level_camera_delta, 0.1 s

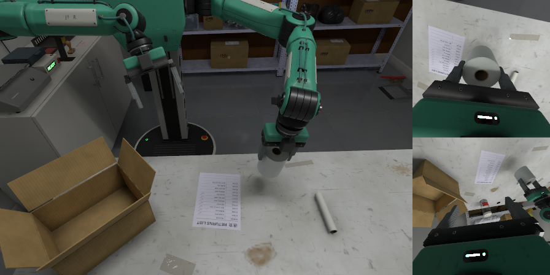R -141 370 564, 31 83 -46, 93 -18 31, 110. L 189 540 484, -9 99 11, 100 9 2, 75. Camera 698, -2 69 73, 100 3 0

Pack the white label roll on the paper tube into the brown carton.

R525514510485492492500 L471479514509500506490
